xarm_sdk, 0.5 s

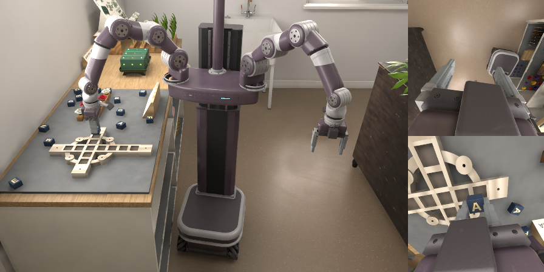R 322 -513 96, -7 -7 -100, -98 -21 8, 35. L 398 503 160, 0 0 -100, 0 -100 0, 94. Base. Camera 1552 224 932, -82 -15 -55, -18 98 0
right.set_servo_cartesian([322.0, -512.8, 96.3, 175.5, -3.1, -77.8])
right.set_gripper_position(314)
left.set_servo_cartesian([398.2, 502.7, 160.2, 180.0, 0.1, 0.0])
left.set_gripper_position(850)
base.move(0.0, 0.0, 0.0)

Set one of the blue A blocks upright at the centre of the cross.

right.set_servo_cartesian([408.7, -503.8, 86.5, 175.1, -4.0, -79.6])
right.set_gripper_position(2)
left.set_servo_cartesian([398.1, 502.7, 160.2, 179.9, 0.1, 0.0])
